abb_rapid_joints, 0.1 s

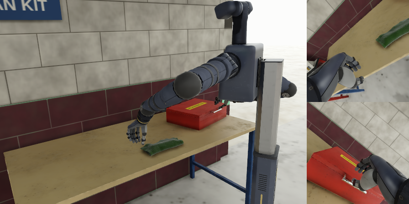R joints -54 16 36 115 -49 11 85, 287 -492 170, 60 -14 -79, 77 -17 62, 26, tips 15 27 124, 21 67 125, 4 67 125, -13 68 121, -28 70 110. L joints 49 88 -79 116 62 -28 18, 431 373 195, -1 1 -100, -92 39 1, 24, tips 15 -27 124, 21 -66 125, 4 -66 125, -12 -67 121, -28 -69 109. Torso joints 872. Base. Camera -227 1323 697, 50 -83 -25, -86 -50 -4
T_ROB_R: MoveAbsJ [-54.5,16.1,36.4,115.2,-48.5,11.1,84.8], vmax, fine, tool0;
T_ROB_R: g_MoveTo 25.5;
T_ROB_R: Set_thumb [15.3,26.6,124.2];
T_ROB_R: Set_index [21.0,67.1,125.4];
T_ROB_R: Set_middle [4.1,67.2,125.1];
T_ROB_R: Set_ring [-12.8,67.8,121.3];
T_ROB_R: Set_little [-27.8,69.8,109.6];
T_ROB_L: MoveAbsJ [48.9,87.6,-79.3,115.9,62.4,-28.0,17.6], vmax, fine, tool0;
T_ROB_L: g_MoveTo 24.0;
T_ROB_L: Set_thumb [15.0,-27.3,124.3];
T_ROB_L: Set_index [20.8,-66.4,125.1];
T_ROB_L: Set_middle [3.9,-66.1,125.2];
T_ROB_L: Set_ring [-12.5,-66.9,121.5];
T_ROB_L: Set_little [-27.8,-68.8,108.9];
Set_torso [872.0];
Set_base [0.0,0.0,0.0];

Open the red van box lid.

T_ROB_R: MoveAbsJ [-49.1,12.9,39.7,108.2,-48.4,19.1,81.5], vmax, fine, tool0;
T_ROB_R: Set_thumb [15.5,26.7,124.2];
T_ROB_R: Set_middle [4.1,67.1,125.1];
T_ROB_R: Set_ring [-12.8,67.7,121.3];
T_ROB_R: Set_little [-27.6,69.9,109.6];
T_ROB_L: MoveAbsJ [48.8,87.6,-79.3,115.8,62.2,-27.9,17.7], vmax, fine, tool0;
T_ROB_L: g_MoveTo 24.4;
T_ROB_L: Set_thumb [15.0,-27.1,124.3];
T_ROB_L: Set_index [20.8,-66.6,125.1];
T_ROB_L: Set_middle [3.9,-65.9,125.3];
T_ROB_L: Set_ring [-12.5,-66.9,121.4];
T_ROB_L: Set_little [-27.9,-69.0,108.9];
